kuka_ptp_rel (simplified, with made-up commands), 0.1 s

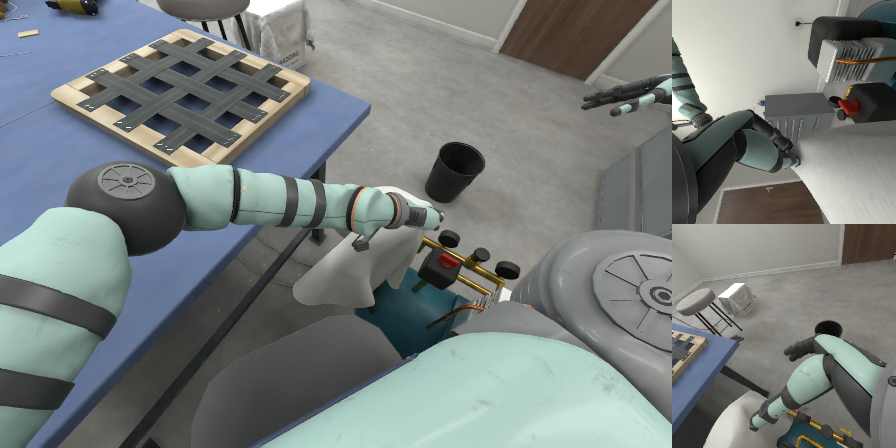R joints 89 147 -99 97 -45 62 -172, 284 -603 273, 46 70 -54, 62 -69 -37, 81, tips 13 -10 103, 18 89 104, 3 90 105. L joints 100 -7 -99 74 -46 -4 91, 304 -354 60, 37 -64 -67, 71 66 -24, 0, tips 14 -30 106, 18 -41 105, 3 -43 106. Torso joints 229. Head -25 52. Camera 131 -35 505, 44 -26 -86, -42 -91 6

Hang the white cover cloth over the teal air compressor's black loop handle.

L: PTP_REL {A1 -2.93, A2 -0.94, A3 0.34, A4 -1.84, A5 -1.57, A6 1.01, A7 -1.81}
